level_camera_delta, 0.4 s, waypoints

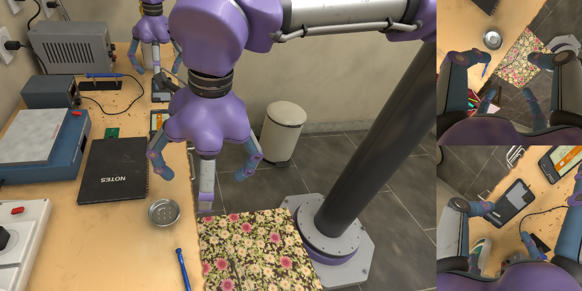R -177 431 828, 0 100 -1, -98 0 -18, 90, tips 0 -55 178, 146 0 157, 0 55 179, -146 0 157. L 3 361 307, 0 100 0, -4 0 100, 109, tips 0 65 179, 64 0 179, 0 -64 179, -64 0 179. Camera 1264, 5 68 73, 100 -8 0

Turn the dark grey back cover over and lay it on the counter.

R506568503500500500501t500500500i499500501m500500500r501500501 L500500500500500500501t500500500i500500500m500500500r500500500
